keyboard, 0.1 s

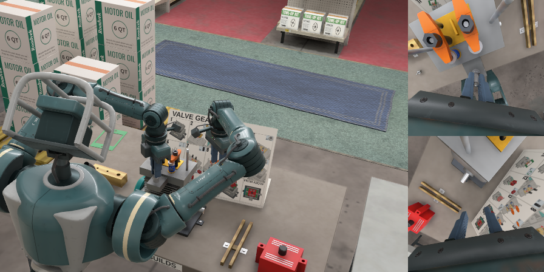R 92 944 1311, 0 100 0, -48 0 88, 38. L -110 919 1213, 0 100 0, 53 0 -85, 11. Base. Camera 1165, 3 54 84, 100 -5 0

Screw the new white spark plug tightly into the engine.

L> a1 e12 x10
